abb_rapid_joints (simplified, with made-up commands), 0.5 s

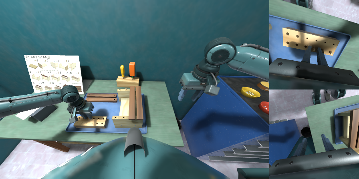R joints 89 62 -78 124 96 -99 64, 368 -236 246, 0 1 -100, 1 100 1, 50. L joints 71 65 -95 116 73 -74 53, 374 280 58, 0 0 -100, 3 100 0, 20. Torso joints 408. Base. Head 0 45. Camera 111 0 558, 71 0 -71, 0 -100 0
T_ROB_R: MoveAbsJ [88.9,61.6,-78.3,124.2,95.7,-98.7,63.8], v10, fine, tool0;
T_ROB_R: g_MoveTo 50.0;
T_ROB_L: MoveAbsJ [70.9,65.2,-94.5,116.5,72.6,-74.1,52.5], v10, fine, tool0;
T_ROB_L: g_MoveTo 20.0;
Set_torso [407.7];
Set_base [0.0,0.0,0.0];
Set_head [0.0,45.1];

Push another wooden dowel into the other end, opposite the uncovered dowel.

T_ROB_L: MoveAbsJ [70.8,65.2,-94.5,116.4,72.5,-73.9,52.5], v10, fine, tool0;
T_ROB_L: g_MoveTo 1.7;
